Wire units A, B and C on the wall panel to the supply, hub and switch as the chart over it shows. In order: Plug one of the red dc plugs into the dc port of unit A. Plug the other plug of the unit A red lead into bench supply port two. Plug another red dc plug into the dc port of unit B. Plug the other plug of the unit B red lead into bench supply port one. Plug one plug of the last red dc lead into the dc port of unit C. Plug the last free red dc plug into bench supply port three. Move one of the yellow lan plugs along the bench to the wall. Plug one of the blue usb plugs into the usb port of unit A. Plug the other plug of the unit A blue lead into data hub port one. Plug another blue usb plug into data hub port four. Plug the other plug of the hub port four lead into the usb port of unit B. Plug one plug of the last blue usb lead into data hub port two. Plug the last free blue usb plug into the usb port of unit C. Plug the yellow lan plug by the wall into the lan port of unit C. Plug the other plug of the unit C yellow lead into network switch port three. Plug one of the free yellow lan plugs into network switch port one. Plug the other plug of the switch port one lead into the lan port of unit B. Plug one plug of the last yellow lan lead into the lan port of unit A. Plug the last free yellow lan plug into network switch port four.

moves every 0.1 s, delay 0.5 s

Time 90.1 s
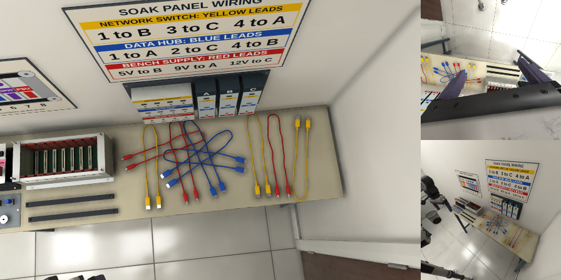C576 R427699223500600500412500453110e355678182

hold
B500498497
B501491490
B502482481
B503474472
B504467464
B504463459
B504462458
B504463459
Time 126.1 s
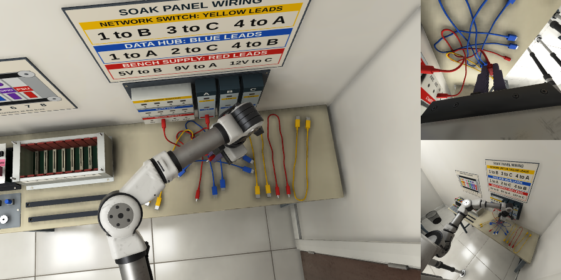C576 R498765308465592482547501412011e446703265

R508498513500543499500
R507498512499543499500
R507498511499543500500
R507499511500543500500
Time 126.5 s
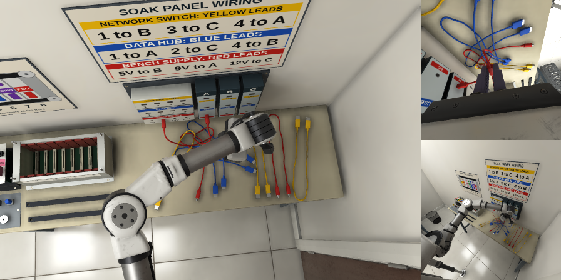C576 R502763315462592505487500401011e447701264

R506500512500540500500
R505500512499535500500
R503500515499526500500
R501500517500516500500
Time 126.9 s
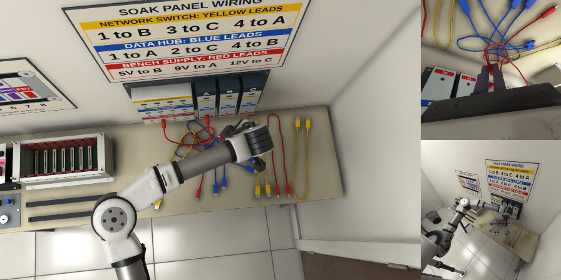C576 R505763320473593526431500427011e442700262

R500500514500507500500
R499500510
R499500505
R500500502
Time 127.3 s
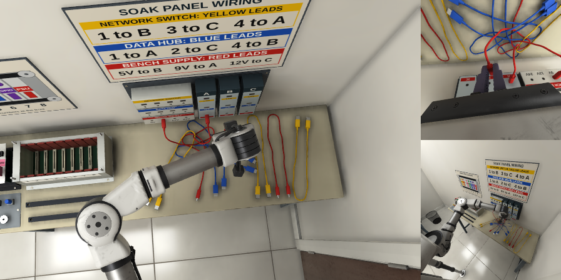C576 R508762325491593536403500476011e434702260

hold
hold
hold
hold
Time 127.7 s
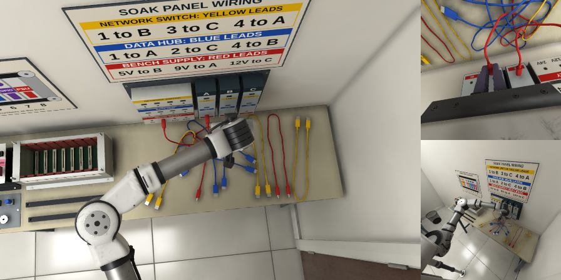C576 R508762331496593537400500490011e434704261

R500500503500501500500
R500501505501502500500
R500501506
R500500506
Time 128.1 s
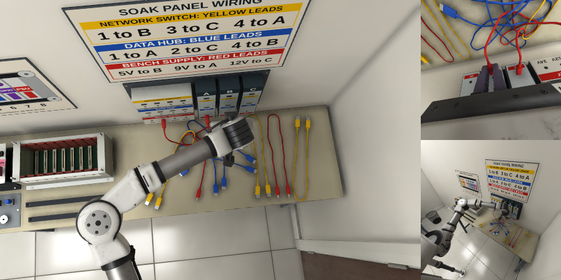C576 R508762331496593537400500490011e434704261

R500500507
R499500507
R499500507
R499501508501500500500
R499501510503500501500
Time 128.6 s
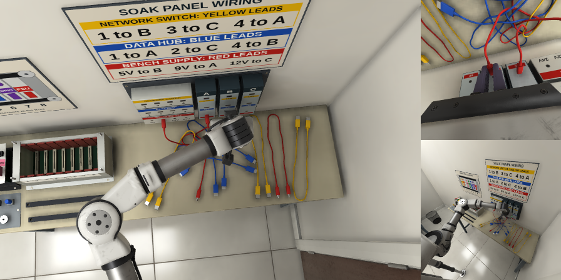C576 R508763333497593538400500492011e434705261

R499501510
R499501508
hold
hold
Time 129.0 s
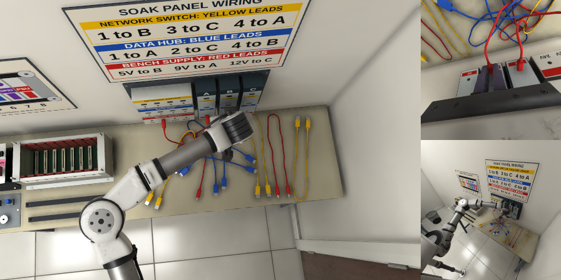C576 R508763335497593537400500492011e436705262

R499501509503500500500
R499501511
R499501512
R499501511
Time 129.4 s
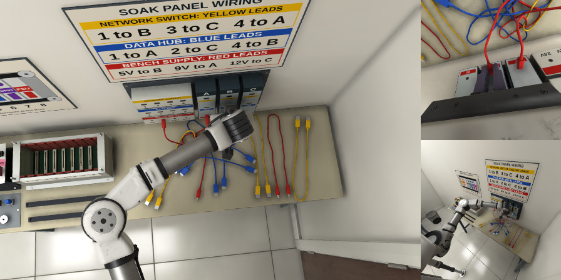C576 R508763337496592538400499492011e437705262

R499501506502500499500
R500500501501500499500
R500500499500500499500
R500500498
hold
R500500498499500500500
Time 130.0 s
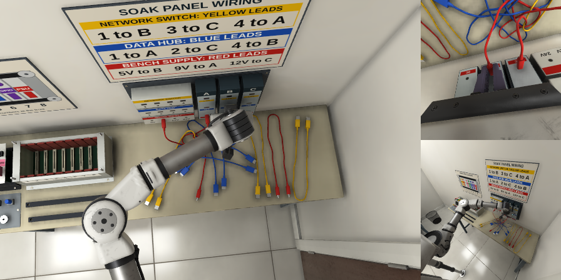C576 R508763337495592538400498492011e437705262

hold
hold
R500500498499500500510
R500500498499500500509
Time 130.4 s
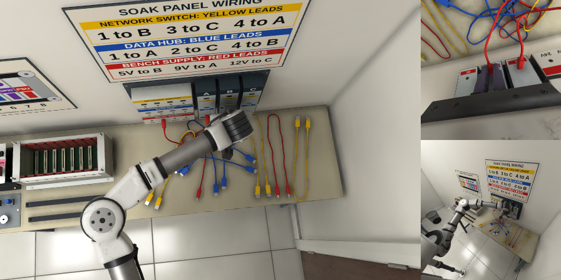C576 R508763337496592538400499492011e436705262

hold
hold
hold
hold
hold
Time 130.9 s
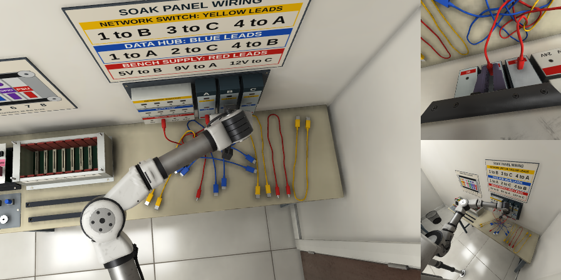C576 R508763337496592538400499492011e436705262

hold
R501496498
R501492494
R500484489500498500500
R499479485500494500500
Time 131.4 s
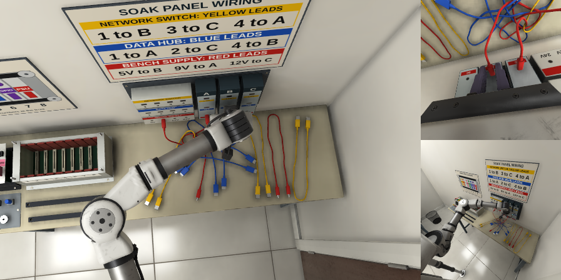C576 R508763336496593537400499492020e436705262

R498480478500485500500
R495486473500475500509
R492493468500464500500
R490499465500457500500
R489503465501453501500
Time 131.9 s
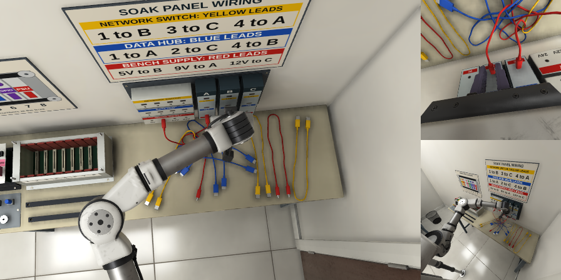C576 R508759334496593537400499491020e435703261

R488506466500452501500
R488507468500452500500
R488509469500452500500
R488511471500452500500
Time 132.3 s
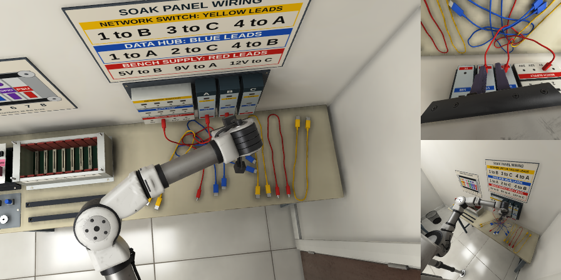C576 R506753323484593534409500459020e436696259

R488513473500452500500
R487516476500452500500
R487518477500452501500
R486521479500453501500
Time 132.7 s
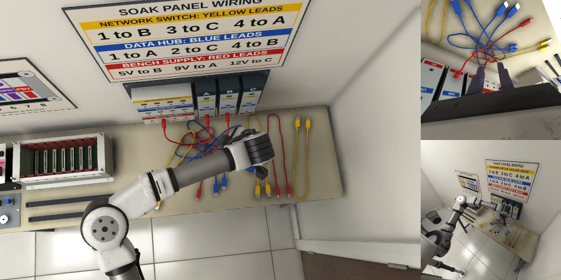C576 R501755309465592517455500411029e440692259

R486523482500453500500
R486526485500453500500
R487528487500455500500
R489529490499463500500
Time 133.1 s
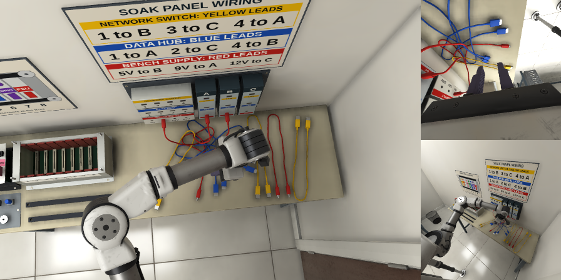C576 R496760298462592492522500402029e439694259

R491527493499473500500
R495521496500485500500
R498514497501494500500
R500507499
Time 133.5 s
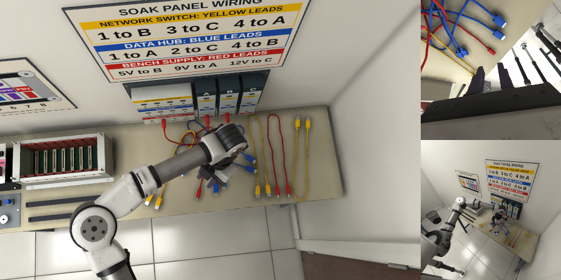C576 R490770290475592469579500438029e431698257

R500503500500500500500
hold
hold
R499506499
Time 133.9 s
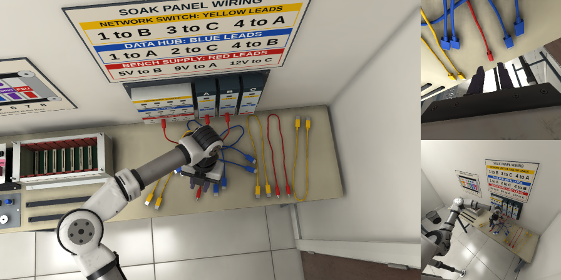C576 R486781287490592461597500475029e424703255

R499513497499499500500
R499519496
R499519496499500500500
R500516496
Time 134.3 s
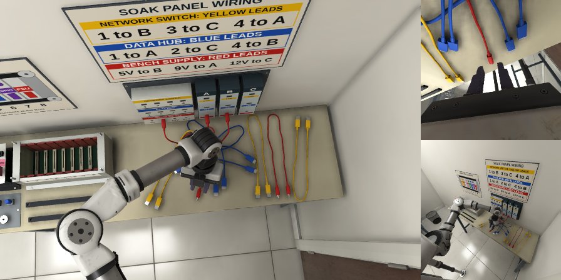C576 R486783286490592461597500476029e423704255

R500512497
hold
hold
R500500500
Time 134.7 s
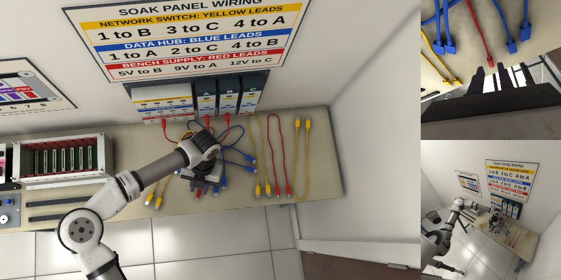C576 R486787285491591460597500477029e423707255

hold
R500500500500500500471
hold
hold
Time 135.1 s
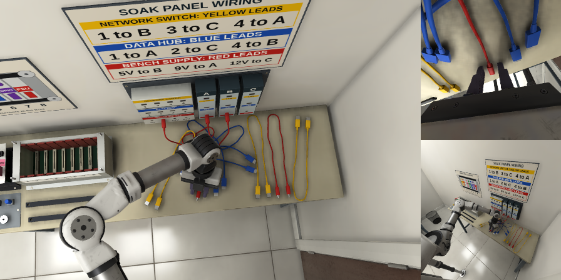C576 R486792284490591460597500477029e423709256

hold
hold
hold
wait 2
R500495500
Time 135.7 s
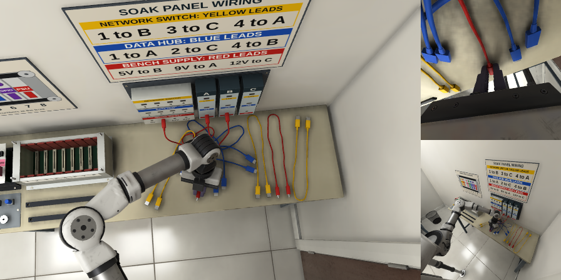C576 R486792284490591460597500477011e423709256

R500490500500501500500
R498484500500506500500
R495482500500512500500
R491484500500523500500
R488488500500532500500
R487490502500538500500
R485490505501541500500
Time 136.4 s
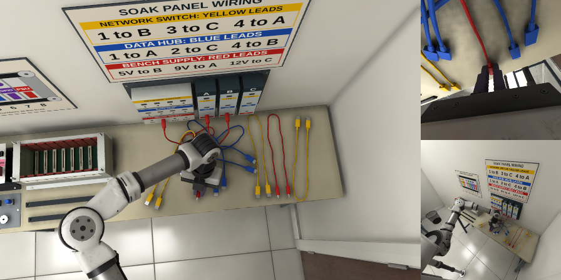C576 R486790284490591460597500476011e423708256

R484488507501542500500
R484486508500542500500
R484484510500542500500
R484484512500542500500
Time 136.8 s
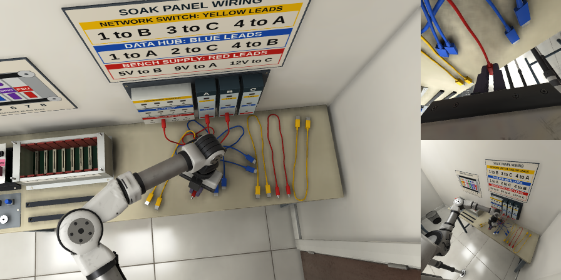C576 R482784284479591465586500448011e423704255

R483483515500542499500
R483483516500542499500e474504481
R483483518500542500500e471509480
R482484520499542500500
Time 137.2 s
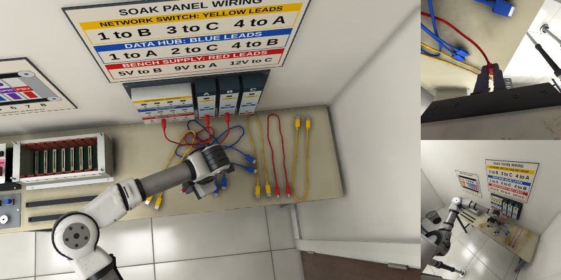C576 R476779287463592484542500409011e422700253

R482485523499542500500
R482486526500542500500
R482488529500542500500
R482490532499542500500
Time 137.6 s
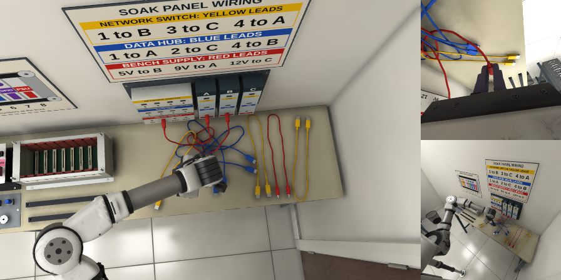C576 R469772293462592507482500402011e415696246

R482493535499539500500
R483495537500534500500
R487497534500525500500
R492499529500515500500
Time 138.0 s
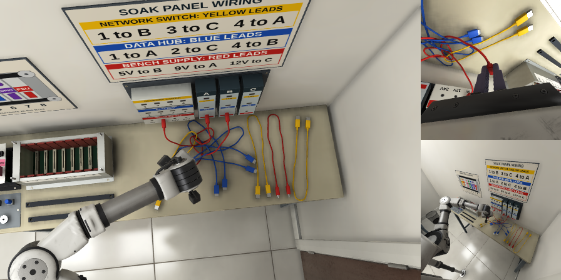C576 R462766302473592527429500429011e404698236

R497500520500507500500
R498500512
hold
hold
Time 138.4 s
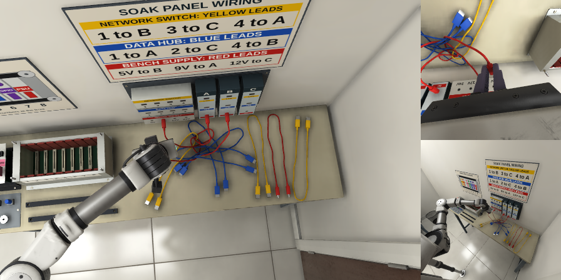C576 R455763317491593536403500477011e397703230

R500500500
hold
hold
R500500503501501501500
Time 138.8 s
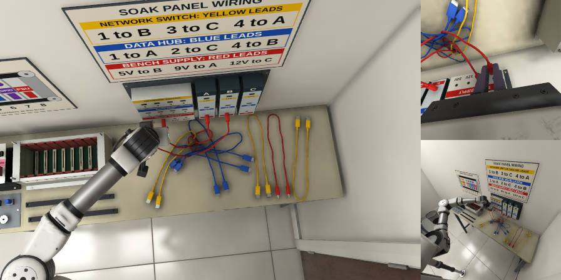C576 R453762326497593537400500491011e398706232

R501501505
R501501506501501501500
R500501506
R499500507
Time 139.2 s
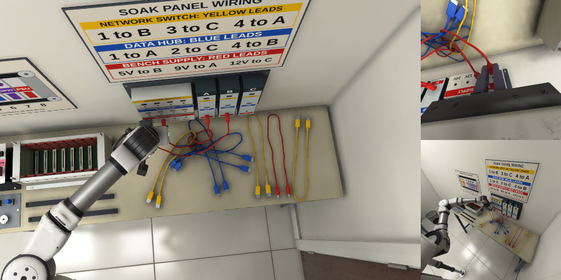C576 R453762326497593537400500491011e398706233

R499500508
R500500507501500500500
R499500508
R499500510502500500500
